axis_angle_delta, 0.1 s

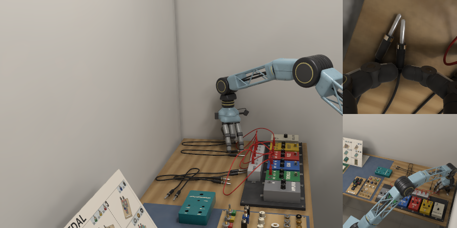R 829 -390 16, -1 4 -100, -57 82 4, 4, tips 0 -15 159, 30 95 176, 0 13 161, -30 96 175. Base. Camera 241 1500 722, 41 -87 -27, -91 -41 -5

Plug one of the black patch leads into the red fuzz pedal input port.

position: 0.0 0.1 -0.8; rotation: -0.96 -0.20 0.20 1.1; gripper: 0.2; thumb: 0.0 -0.2 -0.2; index: 0.0 2.2 -1.3; middle: 0.0 0.0 -0.2; ring: 0.0 1.9 -1.1
base: 0.0 0.0 0.0
